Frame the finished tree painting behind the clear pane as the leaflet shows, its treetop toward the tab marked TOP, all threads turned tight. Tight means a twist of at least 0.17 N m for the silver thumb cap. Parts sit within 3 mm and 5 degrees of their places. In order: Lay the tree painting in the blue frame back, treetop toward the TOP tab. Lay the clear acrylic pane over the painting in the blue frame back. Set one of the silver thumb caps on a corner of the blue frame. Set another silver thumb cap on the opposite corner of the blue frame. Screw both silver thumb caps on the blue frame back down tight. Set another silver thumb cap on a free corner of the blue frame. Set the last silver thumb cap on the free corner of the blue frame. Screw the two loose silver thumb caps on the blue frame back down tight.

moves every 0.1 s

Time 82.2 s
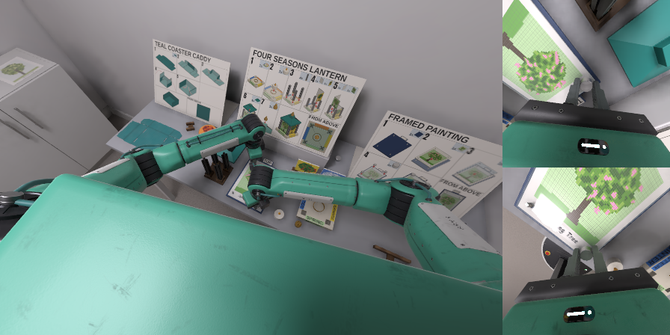C560 R508686316500600500595500532024e596616291 L502687366501600500487500599024e420625321

R500498499500553500500 L500499500500553501500
R500499498500553500500 L500499500501553500500
R501499498500553500500 L500499500501553500500
R500499499500553500500 L500499500501553500500
R500499499500553500500 L500499501501553500500
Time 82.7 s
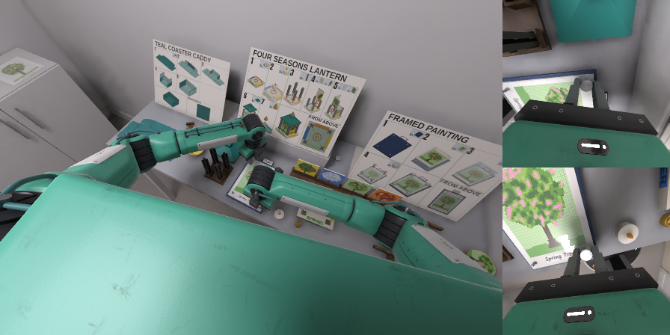C560 R508686316500600500576500436024e593629279 L502687366500600500578500563024e418617329

R500498499500553500500 L500499501501553500500
R500498499500553500500 L501499501501553500500
R499498499500553500500 L501499500501553500500
R499499499500553500500e484518478 L501499500501553500500
R500499499501553500500 L501499500501553500500
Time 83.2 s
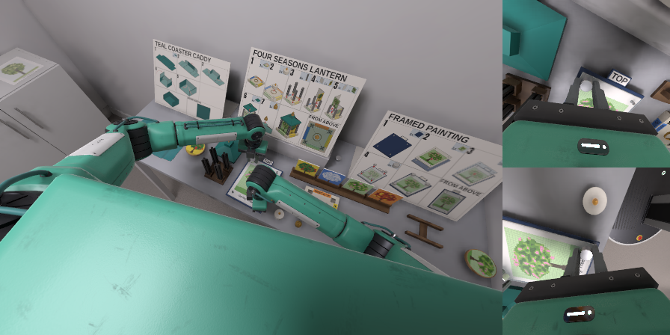C560 R508686316500600500484500401024e585640266 L502687366500600500594500466024e417609335

R500498500500550500511e477518472 L501499500500550500511
R500498500500531500500 L501499500500531500500
hold
L501499498500501500500
R500499498500496500500 L501499498500496500500
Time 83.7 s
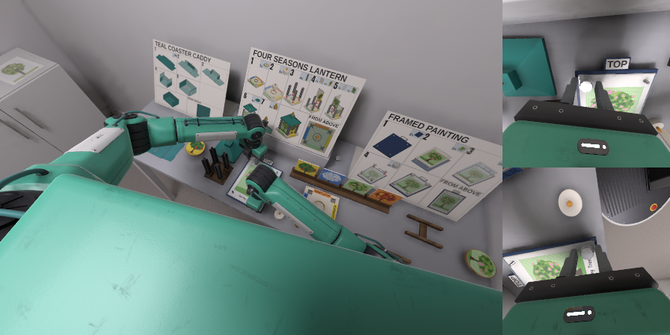C560 R508686316500600500450500414035e579645258 L502687366500600500575500434035e418605337

R500499498500477500500 L501499499500477500500
R500499499500456500500 L500499499500457500500
R500499500500448501500 L500499499500449500500
R501500499500447501500e525474536 L501499499500447500500e502511493
R501500498500447500500 L501499499501446500500
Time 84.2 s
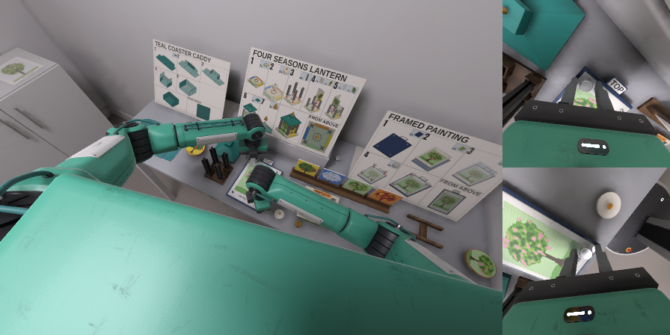C560 R508686316500600500532500405035e588636271 L502687366501600500599499514035e417610333

R501499499500447500500 L500499499500447500500
R499499498500447500500 L499499499500447500500
R500499499500447500500 L500499499500447501500
R501499499499447500500 L500499499500447500500
R501499499499447500500 L500499499500447500500
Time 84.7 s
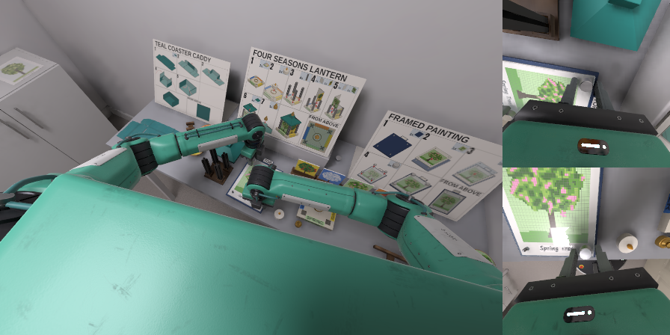C560 R508686316500600500598500479035e594624285 L502686366501600500540500592035e418618327

R500499499500447501500 L500499499500447500500
R500499499500447501500 L501499499500447500500
R501499499500447500500 L501499499500447500500
R500499499500447500500 L500500499500447501500
R500499499500447500500 L500500499500447501500
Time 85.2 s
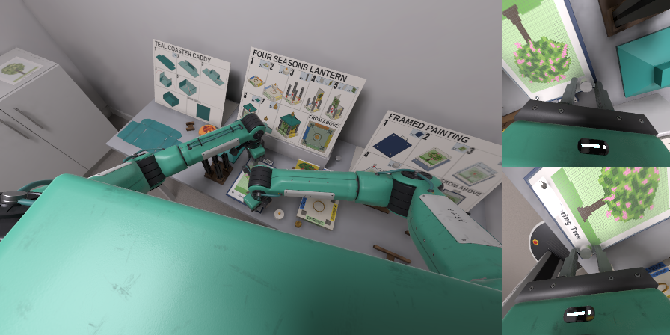C560 R508686316500600500569500573035e596611295 L502687366500600500442500581035e422627319

R500499499500447500500e498482514 L501499499501447500500
R500499499499447500500 L500499499501447500500
R500500498499447500500 L500499498500447500500e513513485
R500499499500447500500 L500499499500447500500
R500499499500447500500 L500499499500447500500
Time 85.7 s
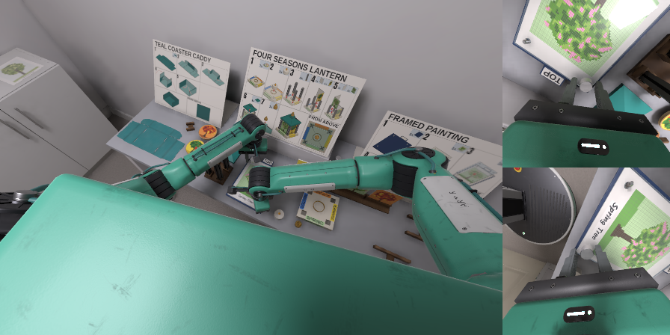C560 R508686316500600500473500596035e594600304 L502687366501600500400501492035e428636310

R501499499499447500500 L501499499500447500500
R501499499499446500500 L500499499500447500500
R500499499500447500500 L500499499500447500500
R500499499500447500500 L500499499501447501500e522511483
R500499499500447500500 L500499498501447501500
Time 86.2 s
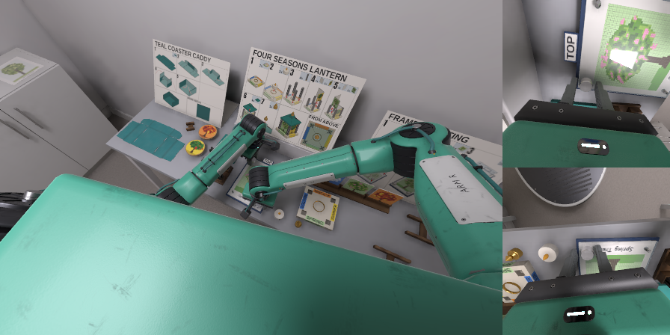C560 R508686316500600500404500527035e589588311 L502686366500600500456500410035e439643299

R501499499499447500500 L501499499500447500500
R500499499499447500500 L501500499500447500500e527506483
R500500499500451500500 L500500499500451501500
R500499499500470500500 L500499499500470501500
R501499499500490500500 L500498499501490500500
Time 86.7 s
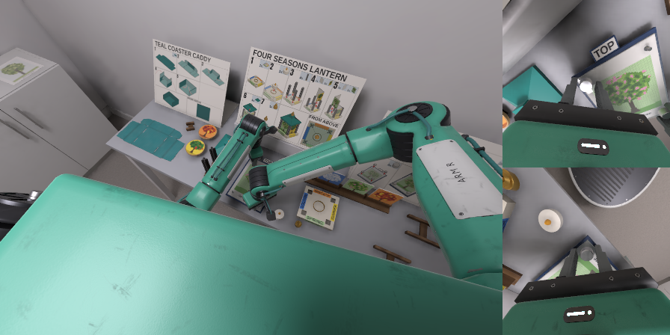C560 R508686316500600500413500451035e584579315 L502686366500600499532499405035e452647290

L500499499
R500499499500500500465 L500499499500501500465
hold
hold
R500500499
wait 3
L501499499
hold
L502499499
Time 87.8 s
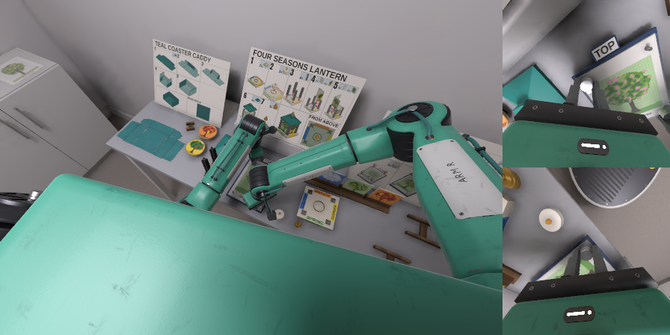C560 R508686316500600500413500451024e584578315 L502687366500600500532500405024e452647289

hold
hold
hold
R500500499500522500500 L501499499501523500500
R500500499500545500500 L501499499501545500500e475494518
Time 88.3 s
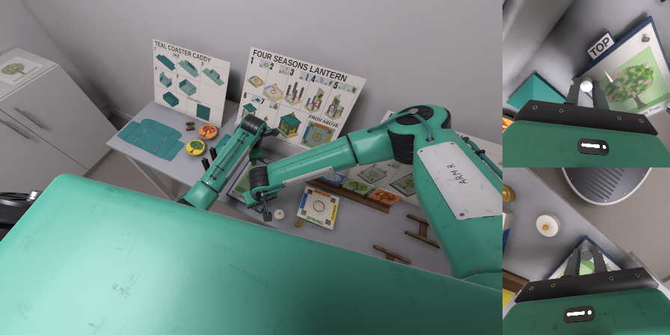C560 R508686316500600500404500472024e585580315 L503687366500600500508500400024e450647291

R500500500500552500500 L500499499500552500500
R500500500500552500500 L499499499500553500500
R500500500501552500500 L499499499500554500500
R500499500500553500500 L499499498500554500500e476488523
R500499500500553500500 L499499498500553500500
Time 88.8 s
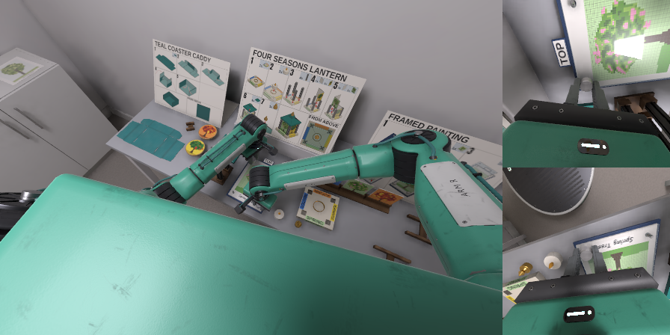C560 R508686316500600500419500559024e591591309 L503687366500600500425500434024e435642302

R500499500500552500500 L500499498500553500500
R500499500501552500500 L500499498500554500500
R500499500501552500500 L500499498500554500500
R500499500500552500500 L500499499500553500500
R500499499500552500500e504519487 L499499499500553500500
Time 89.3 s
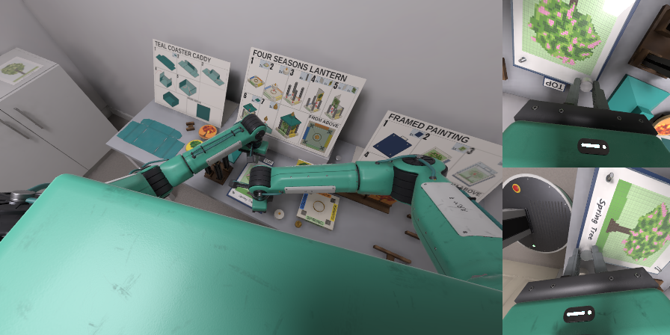C560 R508686316500600500517500599024e595603301 L503687366501600500408501540024e426634312

R500499499500552500500 L499499499500553501500
R500499499500552500500 L499499499500553501500
R500499499500552500500 L500499499500553500500e492481519
R500499498500552500500 L500499499500553500500
R500499498500552500500 L499499500500553500500
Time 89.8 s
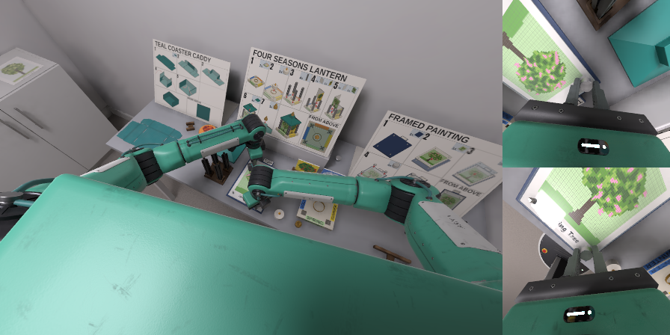C560 R508686316500600500592500539024e596615292 L503687366501600500487500599024e420624322

R500499498500552500500 L499499500501553500500
R500499498500552500500 L499499500501553501500
R500499498500552500500 L500499500501553501500
R500499498500552500500 L500499500501553500500
R500499499500552500500 L500499501500553500500
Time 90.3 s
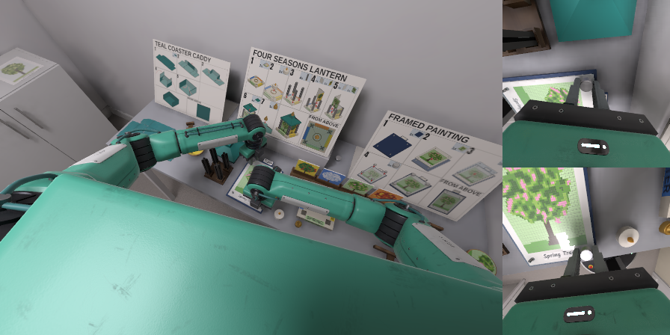C560 R508687316500600500582500443024e593628280 L503687366500600500578500563024e418616329

R499498499500552500500 L500499501500553500500
R499499499500552500500 L500499501501553500500
R500499499500552500500 L500499500501553500500
R500498499500548500500 L501499500501553500500
R500498499500530500500e492508489 L501499500500553500500
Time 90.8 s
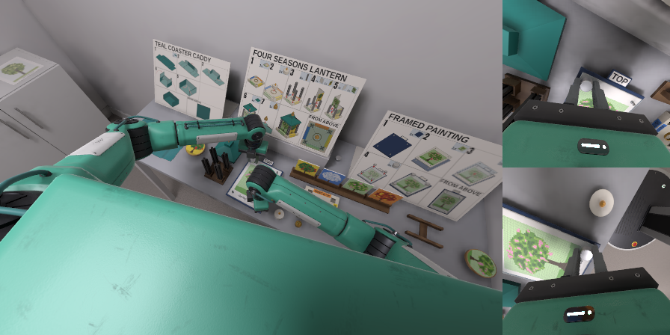C560 R508687316500600500508500400024e586639267 L502687366500600500597500476024e418609335

R500499499500510500511 L501499500500550500511
L501499500500531500500
hold
hold
R500499499501496500500 L501498498501496500500
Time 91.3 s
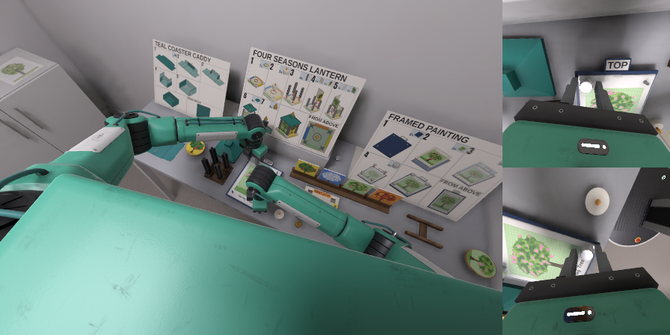C560 R508687316500600500500500400035e586639266 L503687366500600500576500435035e418605337

R500499499501477500500 L500499498501478500500
R500499499500457500500 L500499499500458500500
R501500499499448500500 L500499500500449500500
R501500499500447500500 L501499499500448500500e501511493
R500499499500447500500 L500499499500448500500
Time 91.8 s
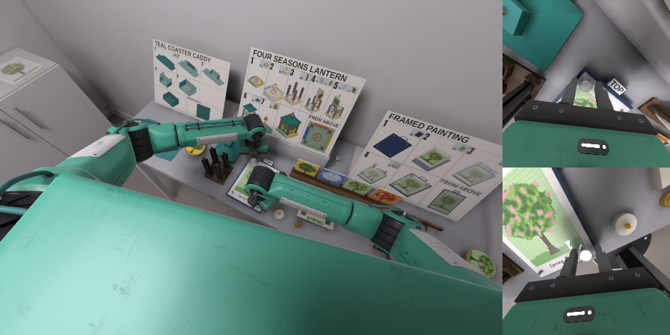C560 R508687316500600501575500434035e592631277 L503687366500600500599500512035e418610334

R500499499500447500500 L500499499500448500500
R500499499500447500500 L500499499501448500500
R501499499499447500500 L500500498500448500500
R501499499499447500500 L500499499500448500500
R500499499500447501500 L500499499500448500500
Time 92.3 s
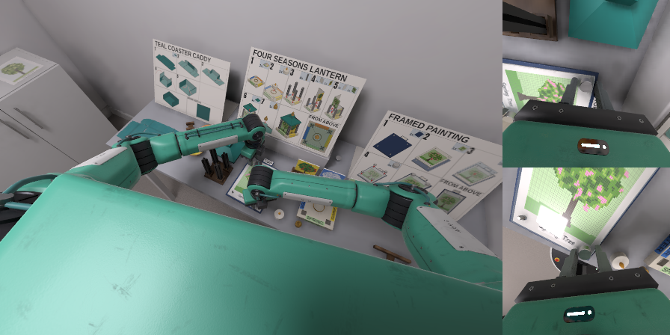C560 R508686316500600500598500520035e595618289 L502687366501600500552500586035e418618328

R500499499500447501500 L501499499500448500500
R500499498500447500500 L501499499500448500500
R500499498500447500500 L500499499500448501500
R500499499499447500500 L500499499500449501500
R501499499500447500500 L500499499501449500500
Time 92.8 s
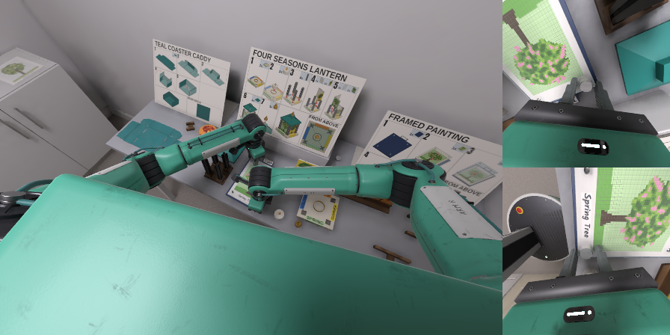C560 R508686316500600500523500597035e595606300 L503687366500600500447500585035e422627320

R501499499500447500500 L500500499501448500500e509513487
R500499499500447500500 L500500499500448500500
R500499499500447500500 L501499499500448500500
R500500499499447500500 L500499498500448500500
R500499499499446500500 L500499499500448500500
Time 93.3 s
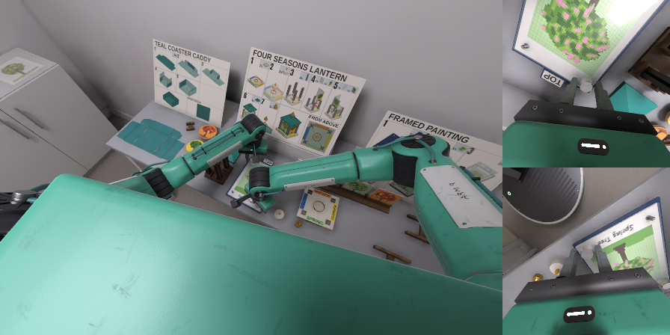C560 R508687316500600500429500570035e592594308 L502687366500600500400500500035e427635311

R501499499500447500500 L500499499500448500500
R501499499500447500500 L501499499501448500500
R501499498500447500500 L501499499501448500500e519511483
R500499499500447500500 L500499499500448500500
R500500499500447500500 L500499499500449501500
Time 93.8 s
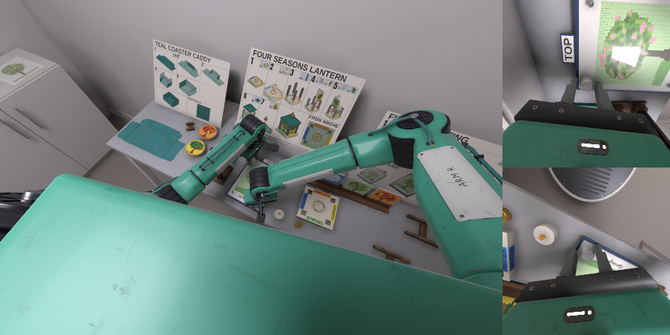C560 R508687316499600500403500475035e586582314 L502687366501600500447500415035e437643300

R501500499500447499500 L500500498500452501500
R501499499500447499500 L501499499501470500500
R500499499499450500500
R500499499499469500500
R500499499500490500500
